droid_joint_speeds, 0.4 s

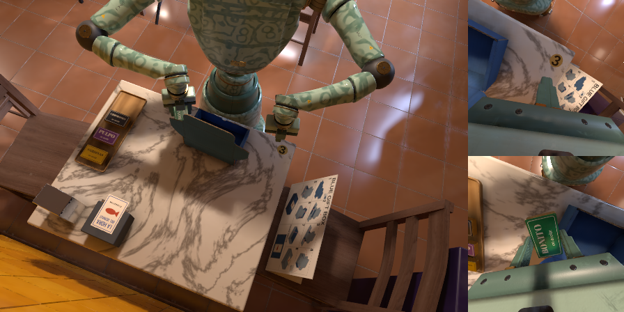R joints 65 52 -83 128 96 -106 94, 349 -198 861, 0 0 -100, -25 97 0, 53. L joints 86 38 -99 109 105 -101 100, 430 169 878, 0 10 -100, 8 99 10, 0. Torso joints 329. Base. Camera 943 -45 1857, -40 5 -92, -6 99 8

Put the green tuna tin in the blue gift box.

[0.18, -0.63, -0.11, -0.43, 0.11, -0.11, 0.97, 0.61, 0.00, 0.00, 0.00, 0.00, 0.00, 0.00, 0.00, 1.00, 0.000, 0.000, 0.000, 0.000]
